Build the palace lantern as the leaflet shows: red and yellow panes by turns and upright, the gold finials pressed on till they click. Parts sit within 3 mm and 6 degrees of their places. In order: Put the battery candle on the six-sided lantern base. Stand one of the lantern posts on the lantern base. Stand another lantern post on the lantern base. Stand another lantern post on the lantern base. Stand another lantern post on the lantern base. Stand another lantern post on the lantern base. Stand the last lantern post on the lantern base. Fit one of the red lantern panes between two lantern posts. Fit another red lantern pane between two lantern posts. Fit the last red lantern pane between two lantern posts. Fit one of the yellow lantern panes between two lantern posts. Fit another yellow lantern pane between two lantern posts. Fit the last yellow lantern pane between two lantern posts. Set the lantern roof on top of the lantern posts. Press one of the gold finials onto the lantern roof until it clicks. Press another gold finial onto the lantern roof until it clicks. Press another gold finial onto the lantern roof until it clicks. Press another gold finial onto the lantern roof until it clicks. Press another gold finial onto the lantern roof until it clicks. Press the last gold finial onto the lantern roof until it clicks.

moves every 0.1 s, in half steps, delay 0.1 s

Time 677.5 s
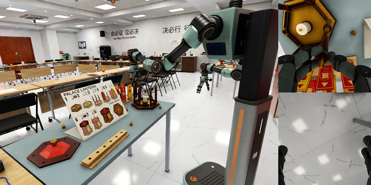C516 R656606614500600500414500450126t500425646i512574647m488574647e695554545 L493569565503600508426508433006t500512644i512489646m488489646e536533496

L566496590
L571500583
L581508574498500499500
L587514564494502498500
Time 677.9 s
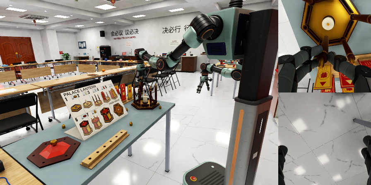C516 R656606614500600500414500450126t500425646i512574647m488574647e695554545 L507569583503600509426508433006t500512644i512489646m488489646e546529510

L581518551494502498500
L567520537494502498500
L543520521
L522522509
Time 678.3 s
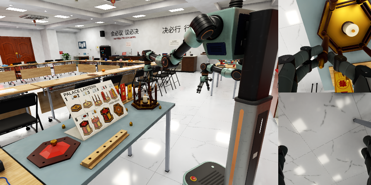C516 R656606614500600500414500450126t500425646i512574647m488574647e695554545 L522573594505600505425507434006t500512644i512489646m488489646e555525520

L507516498
L503508497
hold
L501498498
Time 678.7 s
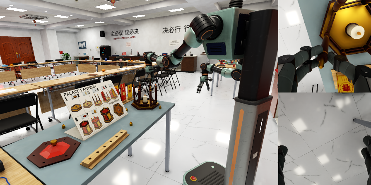C516 R656606614500600500414500450126t500425646i512574647m488574647e695554545 L524576594505600505425507434006t500512644i512489646m488489646e557525520

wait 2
L500500496
L500504496
L500506496
L501506496
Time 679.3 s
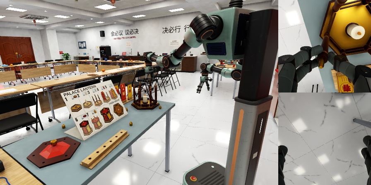C516 R656606614500600500414500450126t500425646i512574647m488574647e695554545 L524576594505600505425507434006t500512644i512489646m488489646e557525520

L501506498
L501506498
L501508498
L500512496
